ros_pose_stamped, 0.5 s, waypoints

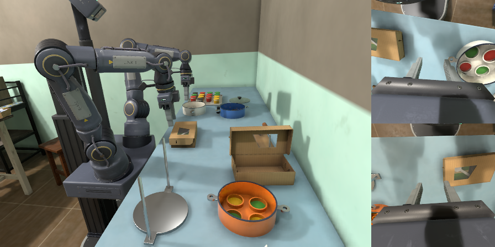R 325 -106 159, 8 9 -99, -3 100 8, 50. L 329 294 136, 0 -22 -98, -3 98 -22, 50. Base. Camera 505 -870 457, -15 91 -38, 99 14 -6
right_pose: {position: {x: 0.3253, y: -0.1061, z: 0.1590}, orientation: {x: -0.013, y: 0.998, z: 0.043, w: 0.039}}
right_gripper: {position: 0.0497}
left_pose: {position: {x: 0.3293, y: 0.2941, z: 0.1357}, orientation: {x: 0.014, y: -0.994, z: 0.110, w: 0.002}}
left_gripper: {position: 0.0500}
base: {forward: 0.0000, left: 0.0000, turn_left: 0.000}

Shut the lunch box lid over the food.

right_pose: {position: {x: 0.3263, y: -0.1109, z: 0.1612}, orientation: {x: -0.013, y: 0.998, z: 0.044, w: 0.041}}
left_pose: {position: {x: 0.3295, y: 0.2942, z: 0.1356}, orientation: {x: 0.014, y: -0.994, z: 0.109, w: 0.001}}
base: {forward: -0.0003, left: 0.0000, turn_left: 0.000}
